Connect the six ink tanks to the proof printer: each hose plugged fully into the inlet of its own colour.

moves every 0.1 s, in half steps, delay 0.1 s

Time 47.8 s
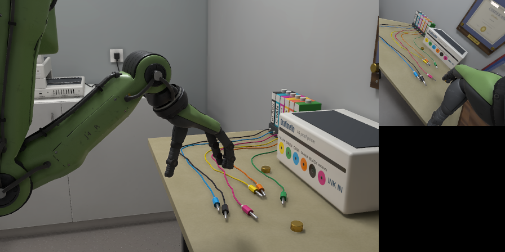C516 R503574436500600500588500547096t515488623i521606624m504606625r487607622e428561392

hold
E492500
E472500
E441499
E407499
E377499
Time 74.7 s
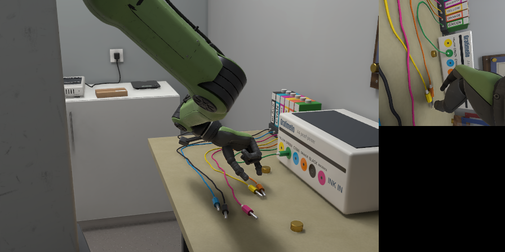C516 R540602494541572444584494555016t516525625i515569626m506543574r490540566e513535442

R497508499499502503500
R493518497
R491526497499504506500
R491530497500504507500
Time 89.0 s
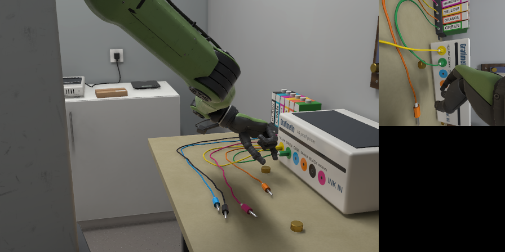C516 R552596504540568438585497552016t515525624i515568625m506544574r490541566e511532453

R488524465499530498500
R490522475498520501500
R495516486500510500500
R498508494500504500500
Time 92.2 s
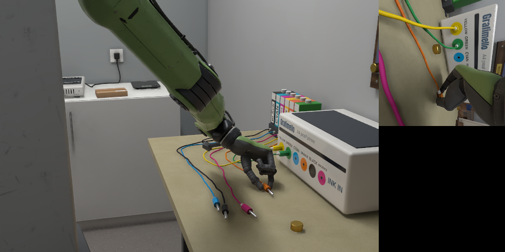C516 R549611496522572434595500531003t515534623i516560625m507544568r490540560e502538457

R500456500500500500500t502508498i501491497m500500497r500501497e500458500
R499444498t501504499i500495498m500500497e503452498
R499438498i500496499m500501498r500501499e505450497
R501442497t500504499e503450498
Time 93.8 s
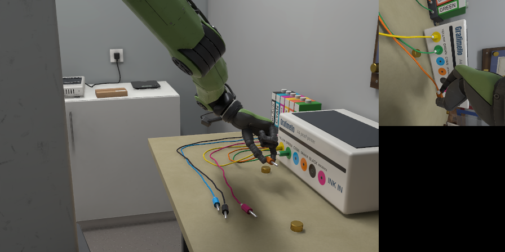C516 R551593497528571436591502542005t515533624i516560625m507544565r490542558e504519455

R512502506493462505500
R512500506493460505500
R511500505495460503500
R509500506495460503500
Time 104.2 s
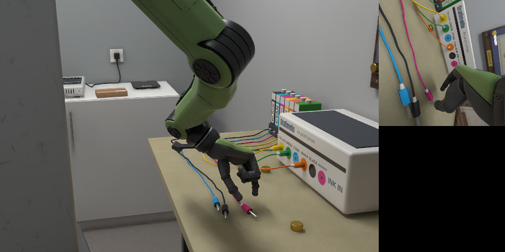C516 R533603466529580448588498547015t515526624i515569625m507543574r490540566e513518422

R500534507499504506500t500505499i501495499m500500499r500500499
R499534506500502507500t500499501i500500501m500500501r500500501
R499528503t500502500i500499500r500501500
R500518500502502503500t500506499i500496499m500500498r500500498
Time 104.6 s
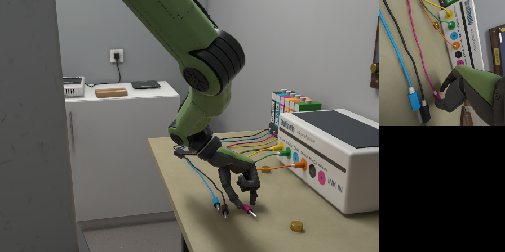C516 R532610467525581448589501545010t515529624i516566625m507543574r490540566e510522424

R499512498t500505500i500497500m500500501r500500501
Ri499498501r500500501
Rt500502501
Rt500503500i500496500
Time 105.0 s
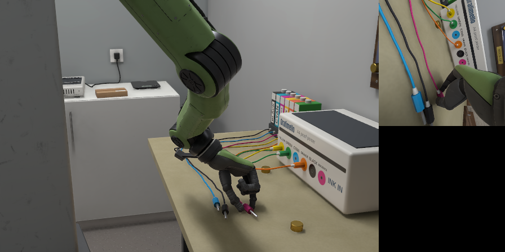C516 R532611467524582448590502544005t515534624i515564625m507543574r490540566e508523425

R502504499t500504500i501494500
R501504497t499500500i501494500
Rt500504499i501495499m499501499r500500499
Rt501510497i501491497m500500497r500500497
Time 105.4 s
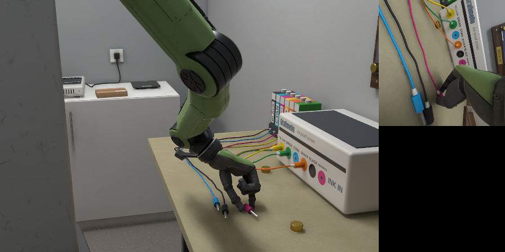C516 R532611467524582448590502544004t515534625i515562626m507543575r490540566e508523425

Rt502515495i502487495
R499502498t502513495m500500497r500500497
R499496498t501514495i502486495m500500497r500500497
R499484498498498497500t501513496m500500497
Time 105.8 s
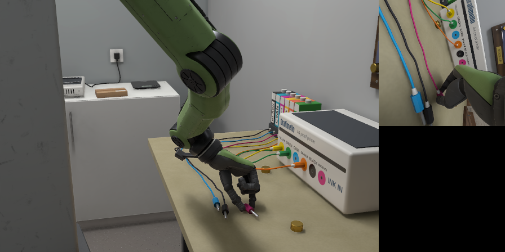C516 R533611467524582448590502544001t515536624i515562626m506544571r490540563e509523425

R501466502497494495500t501509497i502490497m500500497r500500497
R504454502497490492500t501506499i501494499m500500497r500500497
R513448505495482493500m500500497
R523450509494472495500m500500497r500501498
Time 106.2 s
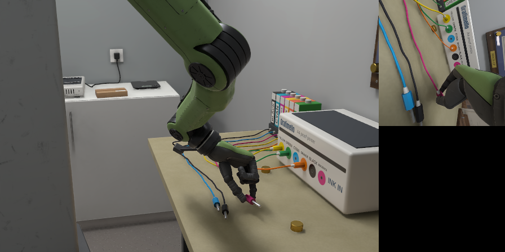C516 R533604467529580448587499548002t515536624i516562626m507544568r490541559e512520424

R529454514492464498500t501507498i501493498
R532460515490462500500
R532468515490460500500
R531476513488460501500
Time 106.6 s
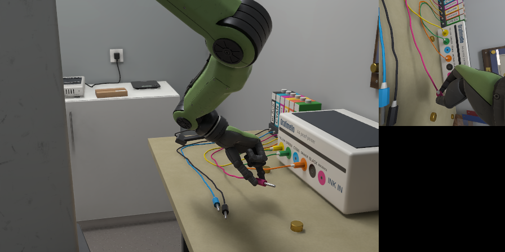C516 R540595470543577453573501569002t515536625i516562626m507544565r490541558e520510423

R530484511488460504500
R530490511488462504500
R532496512489462505500
R534500511487462506500
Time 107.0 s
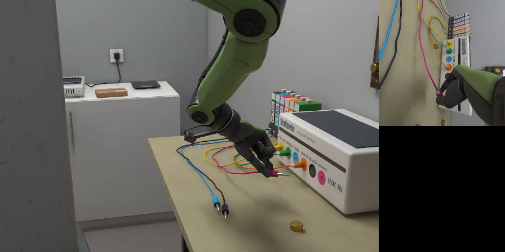C516 R546592473554574460551509586002t515536625i516562626m507544565r490541558e527499424

R533502509486462507500
R533504509486462507500
R533502509486462507500
R531502510486464507500
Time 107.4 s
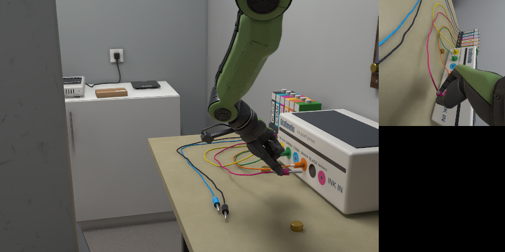C516 R554592475560573468525521594002t515536625i516562626m507544565r490541558e531491428

R530500511486464507500
R528498510484464509500
R527496508484464509500
R527498508485464510500
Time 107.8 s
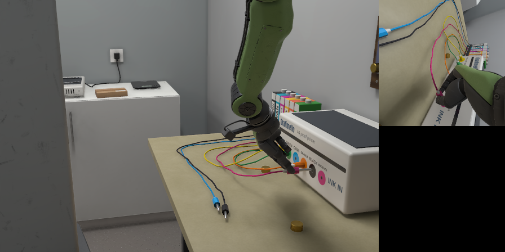C516 R560592478563574476499532595002t515536625i516562626m507544565r490541558e533484432

R525504507488468511500
R522510504494474512500
R518522502501484512500t501508498m500500501r500500501
R514530500506490508500t501507498
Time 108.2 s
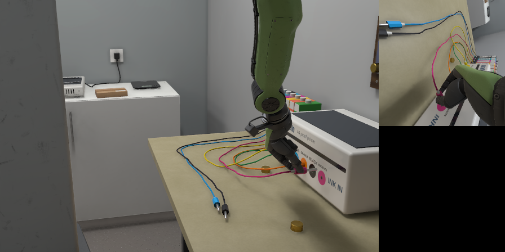C516 R565594479562577484477538590002t515536625i516562626m507544565r490541558e534481434

R509528499506496505500
R504522499506498501500
R501512502
R498506501
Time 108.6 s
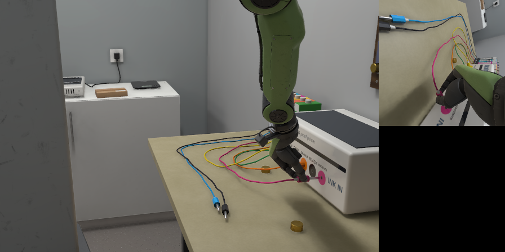C516 R567599479560579489473533590002t516536625i516562626m507544566r490542559e532489429

hold
hold
hold
R503500501501498502500
R506500501
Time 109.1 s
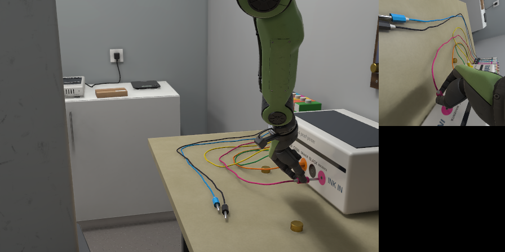C516 R566600479560579489473533590002t516536625i516562626m507544566r490542559e531490428

R508500502501498502500
R508500502501498502500
R508500502
R508500502
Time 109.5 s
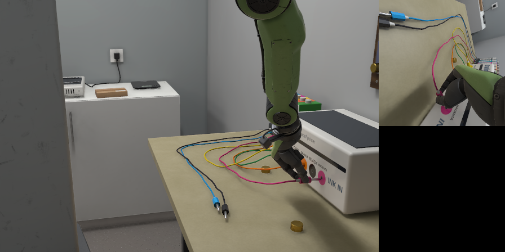C516 R568600480559580490471532590002t516536625i516562626m507544566r490542559e531490428

R508498502502500499500
R510500500t500508498i501492498m500501499
Rt500509497i501490497r500501499
R509500499500500500500t499510497i501489497m500501498r500501498
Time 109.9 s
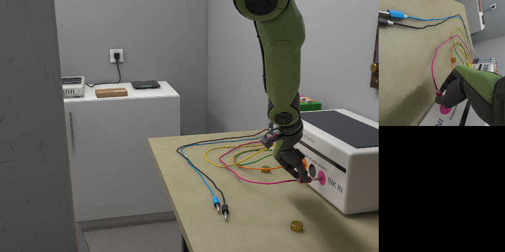C516 R569600480559580491471531590002t518536625i516562626m507544566r490542559e531491428

Rt498511496i501488496m500500498
Rt498512496i502486496r500501498
Ri502486495
R506500498t498513496m500500499
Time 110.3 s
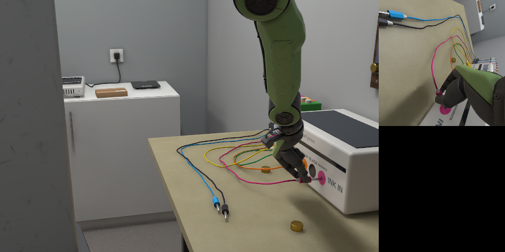C516 R569600480558581492470531590002t518537624i515562626m507545564r490543556e531491428

R503500498
R501500497
R497500495
R492500496497500499500
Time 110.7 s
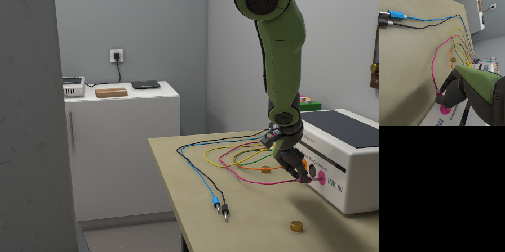C516 R569600480559581491471531590002t517536625i515562625m507545563r490543556e531491428

R491500497t499511496i502488496
R492498498t499507498i501492498
R494498499t499506498i501494498m500500501r500499501
Rm500500502
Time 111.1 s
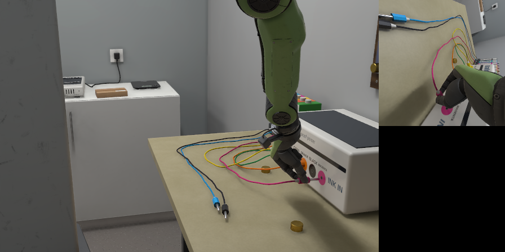C516 R567600479559580490471532590003t516536625i515562625m507545563r490543556e531490428

Rr500499502
Rm500500502
hold
R500500500500502500500
R500498500501506497500
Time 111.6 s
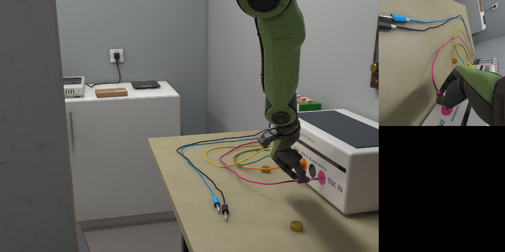C516 R567600479559580490471532590003t515536625i515562625m507544565r490542558e531490428

R500498500501510494500
R503496501501508494500
R506498501501506497500
R508498502
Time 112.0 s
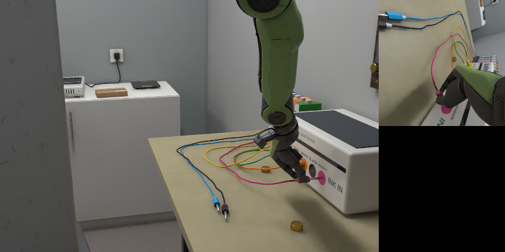C516 R567599479560579487476533591003t515536625i515562625m507545565r490542558e531490428

R510500500502502499500
R508500502
R506500501
hold
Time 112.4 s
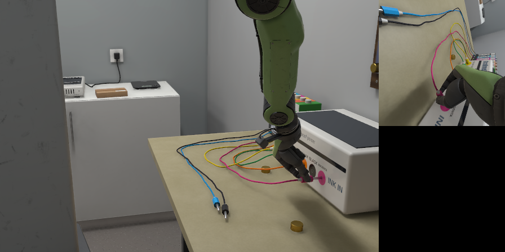C516 R569599480561579487478532592003t515536625i515562625m507545565r490542558e531491428

hold
hold
R503500501t501511496i501489497
R506500501t502516494i503484495
R510500500502502499500m500500499r500501499
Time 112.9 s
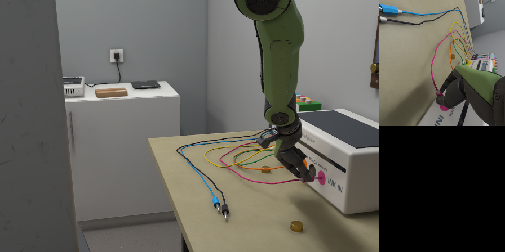C516 R570599480561579487478532592002t515537624i515562625m507545565r490542558e531491428

R512498499i503483495m500500498r500501498
R514498500
R520498501502500499500
R524500500t502518493i503480492
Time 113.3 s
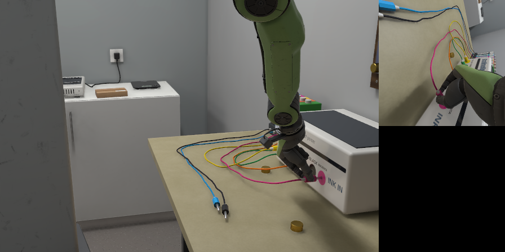C516 R572599480561579488478531593001t516537624i516562626m507545564r490543556e531492429

R526500499502500499500t502521492i503477491m500501499
R528500498502502499500t502524490i503474489
R532498497502502499500t502528487i504472487
R532498497502502499500t502530486i505469485
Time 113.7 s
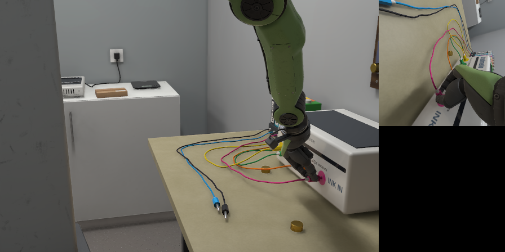C516 R575599481560579489478529593001t518538624i519562626m507545563r490543556e530493429

R530500498502500499500t501531485i502467483
R521500498
R509498496
R505500497498502497500
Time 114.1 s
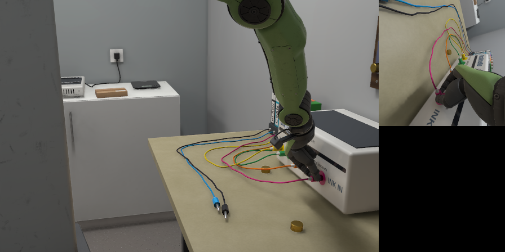C516 R576599481560580491478527594001t518538624i516561625m507545563r490543556e529495429

R501500497498502497500
R498500497
R496500498
hold
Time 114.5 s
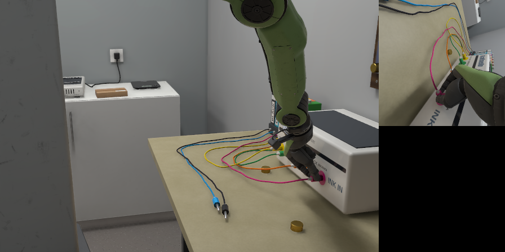C516 R576599481560579490479529593001t516537624i516561625m507545563r490543556e530494429

Rt504532484i506468484
hold
hold
Rt502517494i503483494
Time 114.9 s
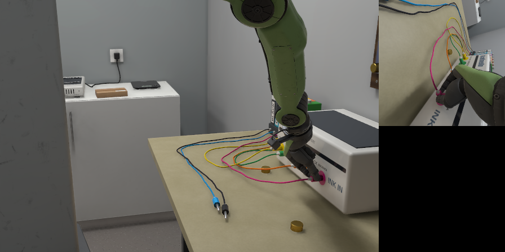C516 R576599481561579489479529593001t516537624i516561625m507545563r490543556e530494429

Rt499500500i499500500
Rt500498500i499501500
Rt500497500i499502500
R499500498t500497500i500503500
R496498498t500490500i500507500m500500502r500499502
R494490499497500499500t500491500i500507500m500498506r500499505
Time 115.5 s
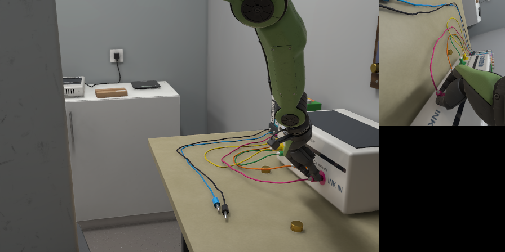C516 R576599481561579489479529593006t515534624i515565626m507545563r490543556e530494429

R490480500496500501500i500503500m499499506r500499505
R480474502493502500500i500499500m499500506r500499505
R471472500493506497500m499500506r500499505
R462480502498514494500m500500502r500499504
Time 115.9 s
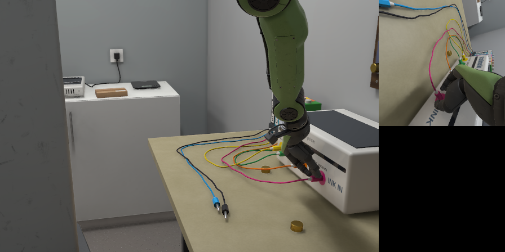C516 R574596481561578487479532593017t515526624i515570626m506544569r490542561e532488430

R460490501503524491500m500500502r500499503
R461500500509530489500m500500502
R461504500513534487500m500500502
R462506497513536487500m500500502
